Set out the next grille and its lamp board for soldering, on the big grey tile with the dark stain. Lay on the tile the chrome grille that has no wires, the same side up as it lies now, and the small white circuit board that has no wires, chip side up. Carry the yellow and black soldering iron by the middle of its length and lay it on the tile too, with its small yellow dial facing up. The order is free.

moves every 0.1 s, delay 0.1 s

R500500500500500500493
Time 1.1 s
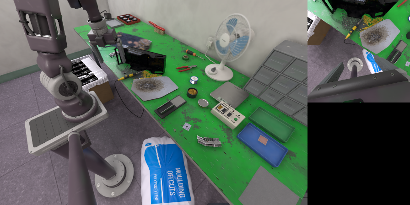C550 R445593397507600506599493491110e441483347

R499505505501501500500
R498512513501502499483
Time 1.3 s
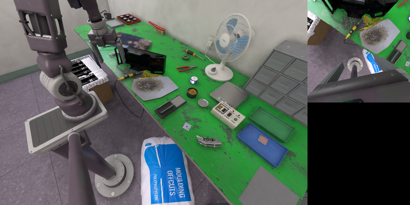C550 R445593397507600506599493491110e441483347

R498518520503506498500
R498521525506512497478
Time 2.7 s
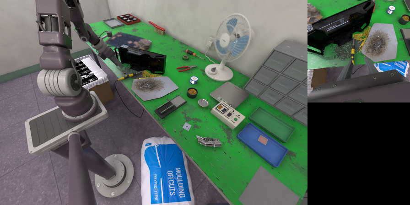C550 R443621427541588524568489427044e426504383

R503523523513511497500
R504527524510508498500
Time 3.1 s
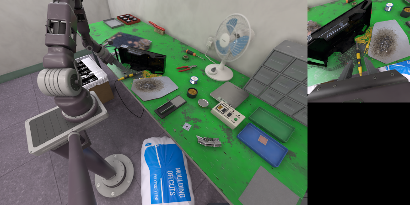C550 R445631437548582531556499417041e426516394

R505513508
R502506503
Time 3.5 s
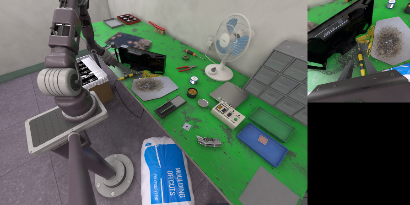C550 R446635440548581532555500417041e427522398

R507510503500501500500
R513520507500502500500
R518529509500502500500
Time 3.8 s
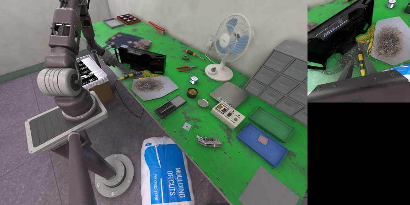C550 R447637440548581532555500417041e427524398

R519531510500502500500
R518528509
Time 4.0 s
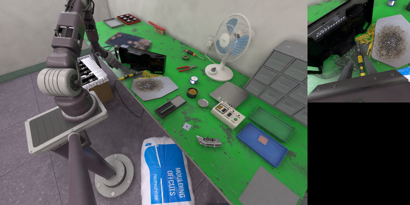C550 R451642442549582531554500416041e429529401

R514522508
R510516506
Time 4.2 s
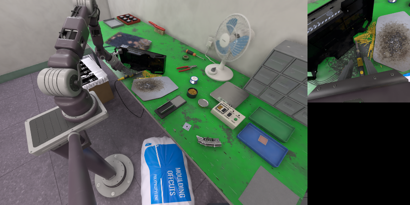C550 R454649444550582530553499415041e432535403

R506510504
R502505502
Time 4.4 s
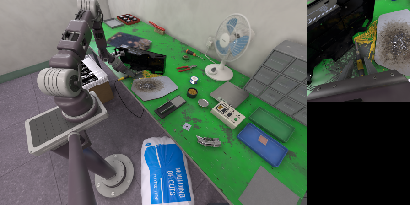C550 R457652445550582530553499415041e434539404

hold
R500500500
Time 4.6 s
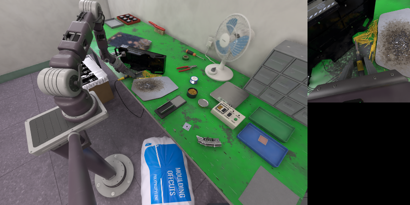C550 R457653446549582530553500415041e434540405

R500499500500500500473
hold
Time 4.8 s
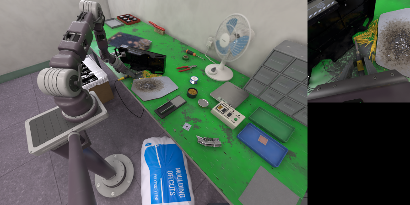C550 R457653446549581530553500415041e434540405

R500500500
hold
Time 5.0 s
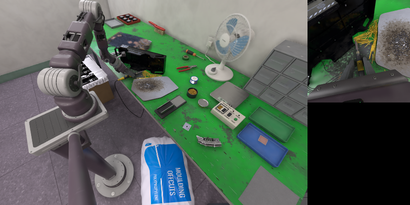C550 R457653446549581530553500415022e434540405

hold
hold
R500500500500500500492
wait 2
R501492499
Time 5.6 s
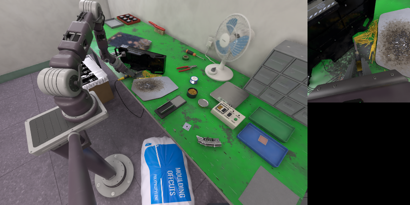C550 R457653446549581530553500415020e434540405

R503482498500501500500
R509472494500503500500
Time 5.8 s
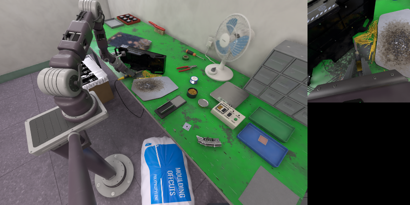C550 R458651446549581530553500415020e434539404

R516468488500507500500
R527473479500512500500
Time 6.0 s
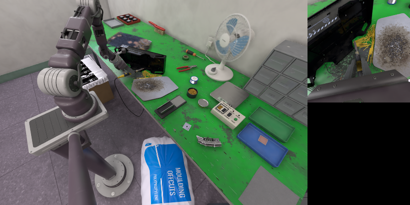C550 R460645444550582529551500414020e435534403

R535482472500516500500
R540494469500518500500
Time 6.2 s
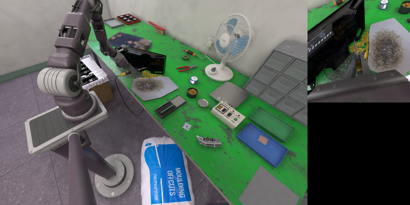C550 R466640440552582525542501409020e437528400

R539504470499518499500
R533515475499513499500
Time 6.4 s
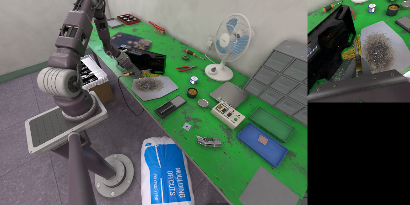C550 R474640433555582518531501405020e441526398

R524522482500508500500
R514523489500504500500
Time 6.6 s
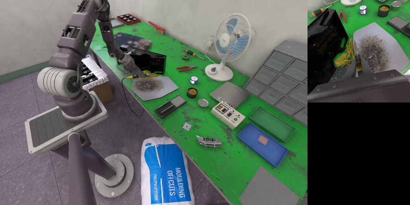C550 R480643429557581513523500403020e444528399

R506519495
R502514498
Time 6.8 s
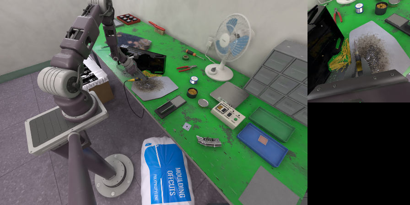C550 R482648427557581512520500402020e447532400

R501510499
hold
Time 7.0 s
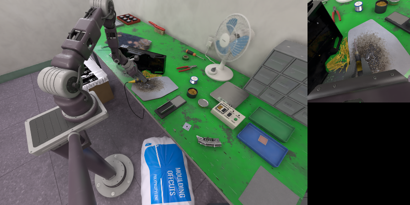C550 R483650426557581512520500402020e448535401

hold
hold
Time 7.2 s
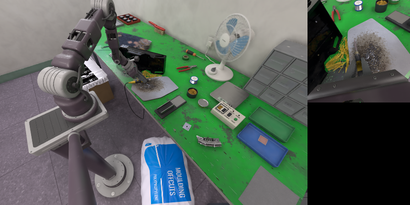C550 R483651426557581512520500402020e449536401

hold
R500500500500500500520
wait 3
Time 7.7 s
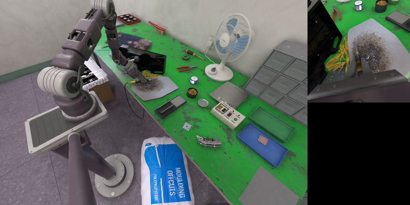C550 R483651426557581512520500402021e449536401

hold
hold
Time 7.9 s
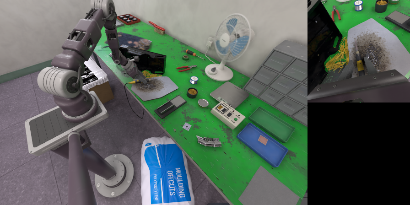C550 R483651426557581512520500402040e449536401

hold
hold
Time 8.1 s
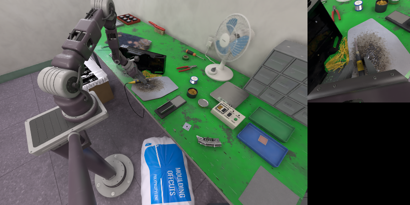C550 R483651426557581512520500402040e449536401

hold
hold
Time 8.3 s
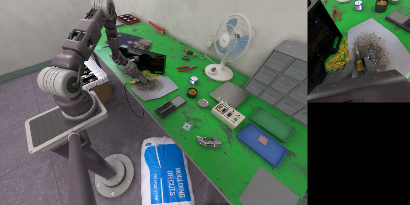C550 R483651426557581512520500402040e449536401

hold
hold
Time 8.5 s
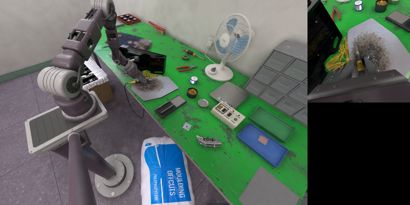C550 R483651426557581512520500402040e449536401

hold
hold
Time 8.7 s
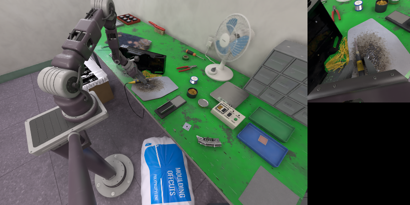C550 R483651426557581512520500402040e449536401

hold
hold
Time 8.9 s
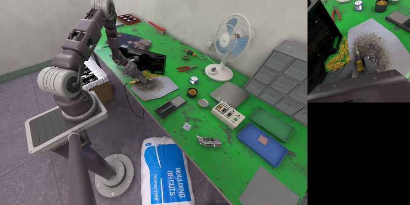C550 R483651426557581512520500402040e449536401

hold
hold
R497490500
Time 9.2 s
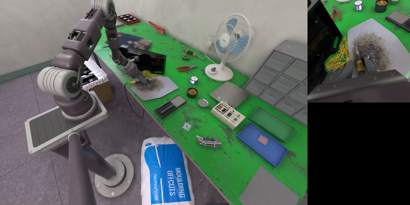C550 R483651426557581512520500402040e449536401

R495479499
R495465496500501500500
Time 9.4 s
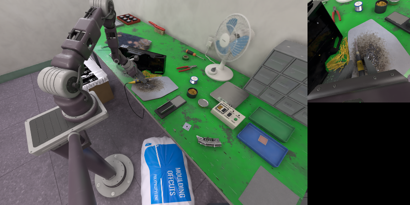C550 R482648426557581512520500402040e448535400

R497457491500502500503
R503455481500505500500
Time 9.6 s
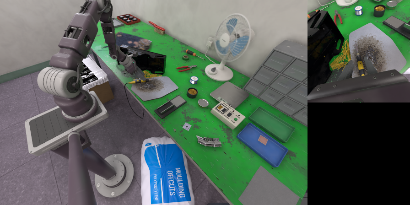C550 R481641425557581512519500402040e447529398

R512460470500509500505e495462477
R522473460499513500500
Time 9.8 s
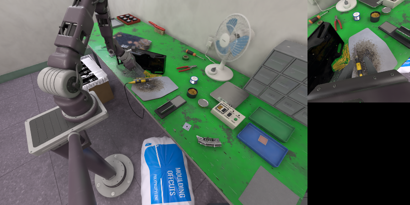C550 R482632421557582510516501401043e445520394

R528486454499516500500
R533497451499517500500
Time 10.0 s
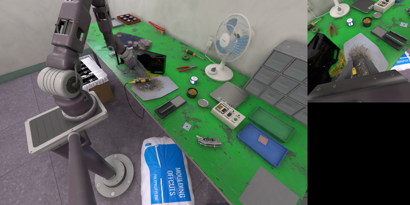C550 R487627413557582504507501400045e446513389

R534501450500517500504
R534503450500517500500
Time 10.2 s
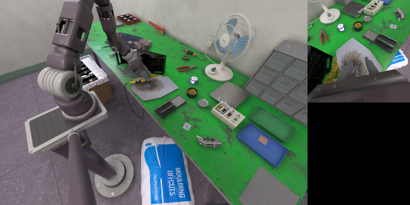C550 R493627403557582498495500400049e450511387

R533503451499517500500
R533504452499516500500
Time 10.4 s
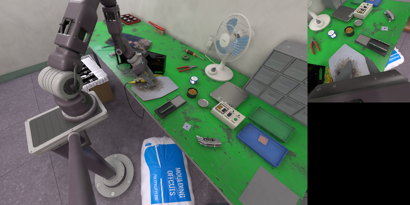C550 R500627393557582491483501401049e456511384

R533504453499516500505
R533503452500517500500
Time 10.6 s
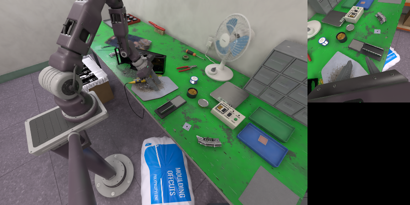C550 R507628383555582485472500404054e462511381

R532503452500517500500
R533503452500516500500
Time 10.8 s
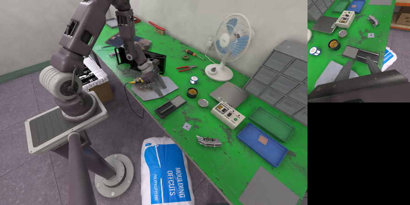C550 R513629374552582478461500408054e468512378

R532503453499515500504
R532505453499513500500e524507483
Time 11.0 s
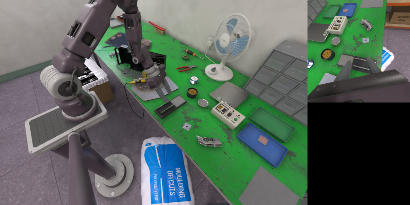C550 R520629364550582473451500413058e474513373

R532508456500511500500
R530512461500507500500
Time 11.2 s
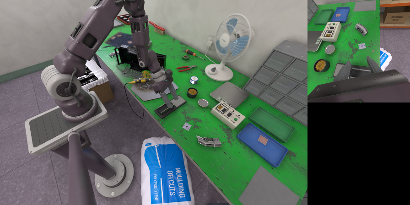C550 R527631355547582468444500417058e479514370

R526515469500504499500
R519515479
